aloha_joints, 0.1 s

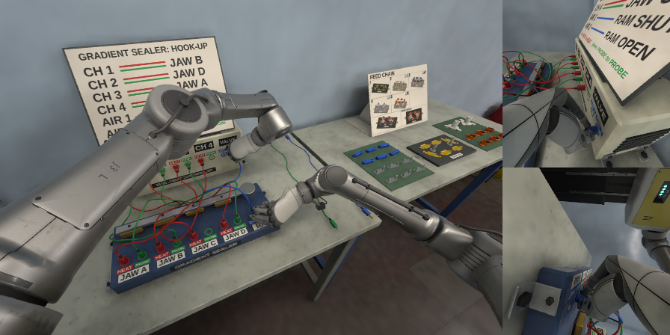R joints 38 46 -44 113 114 -56 -126, 518 -13 64, 36 79 -50, -89 45 6, 0, tips 17 39 133, 17 61 136, 7 49 68, -11 47 60. L joints 97 9 -110 37 -94 91 -1, 766 54 103, 59 15 -80, 45 -88 17, 0, tips 17 -41 133, 17 -63 135, 7 -49 68, -11 -47 60. Torso joints 740. Base. Head 0 41. Camera 136 -4 587, 75 0 -66, 0 -100 0
[1.694, 0.155, -1.919, 0.648, -1.643, 1.591, -0.024, 0.00, 0.017, -0.041, 0.133, 0.017, -0.063, 0.135, 0.007, -0.049, 0.068, -0.011, -0.047, 0.060, 0.666, 0.796, -0.764, 1.977, 1.997, -0.973, -2.204, 0.00, 0.017, 0.039, 0.133, 0.017, 0.061, 0.136, 0.007, 0.049, 0.068, -0.011, 0.047, 0.060, 0.740, 0.000, 0.000, 0.000, -0.001, 0.721]

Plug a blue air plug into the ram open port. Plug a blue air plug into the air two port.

[1.701, 0.164, -1.919, 0.677, -1.644, 1.593, -0.001, 0.00, 0.022, -0.077, 0.114, 0.025, -0.025, 0.113, 0.007, -0.049, 0.068, -0.011, -0.047, 0.060, 0.669, 0.801, -0.762, 1.987, 1.996, -0.973, -2.191, 0.00, 0.022, 0.078, 0.114, 0.026, 0.021, 0.112, 0.007, 0.049, 0.068, -0.011, 0.047, 0.060, 0.740, 0.000, 0.000, 0.000, -0.002, 0.721]
